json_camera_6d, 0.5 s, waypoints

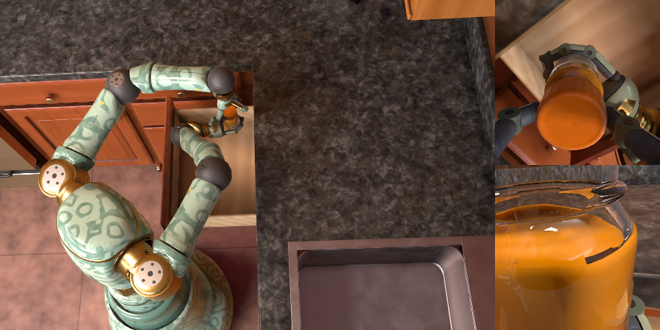R -12 -118 1572, 97 -21 11, 24 89 -39, 0, tips 0 -12 92, 0 -7 90. L -49 -139 1510, 7 37 92, -60 76 -26, 32, tips 0 18 94, 0 -24 95. Camera 2330, -6 -38 -92
{"right": {"position": [-0.012, -0.118, 1.572], "rotation": [0.015, -0.403, -0.915, 0.239, 0.890, -0.388], "gripper": 0.000, "thumb": [0.000, -0.012, 0.092], "index": [0.000, -0.007, 0.090]}, "left": {"position": [-0.049, -0.139, 1.510], "rotation": [0.798, 0.534, -0.279, -0.598, 0.758, -0.259], "gripper": 0.032, "thumb": [0.000, 0.018, 0.094], "index": [0.000, -0.024, 0.095]}}

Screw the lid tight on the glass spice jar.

{"right": {"position": [-0.012, -0.118, 1.572], "rotation": [0.019, -0.402, -0.915, 0.248, 0.889, -0.386], "gripper": 0.000, "thumb": [0.000, 0.012, 0.075], "index": [0.000, -0.034, 0.060]}, "left": {"position": [-0.050, -0.138, 1.510], "rotation": [0.690, 0.650, -0.318, -0.720, 0.660, -0.214], "gripper": 0.016, "thumb": [0.000, -0.017, 0.069], "index": [0.000, 0.023, 0.051]}}
